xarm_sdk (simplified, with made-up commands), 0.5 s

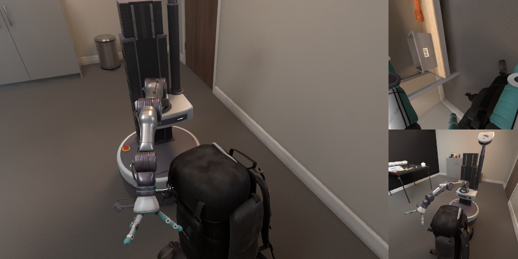R 697 -229 539, 68 -25 -69, -46 59 -67, 119, tips 0 -100 101, 87 50 100, -87 50 100. Camera 1091 -252 1239, -72 32 -61, 40 92 1
arm.set_servo_cartesian([697.5, -228.6, 538.9, -136.0, 16.6, -126.3])
arm.set_gripper_position(850)
arm.move_thumb(0.0, -100.0, 100.8)
arm.move_index(87.1, 50.3, 100.3)
arm.move_middle(-87.1, 50.3, 100.3)

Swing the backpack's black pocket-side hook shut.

arm.set_servo_cartesian([698.5, -223.9, 511.3, -136.0, 16.5, -126.3])
arm.move_thumb(0.0, -101.4, 98.8)
arm.move_index(88.4, 50.5, 98.5)
arm.move_middle(-88.4, 50.5, 98.5)
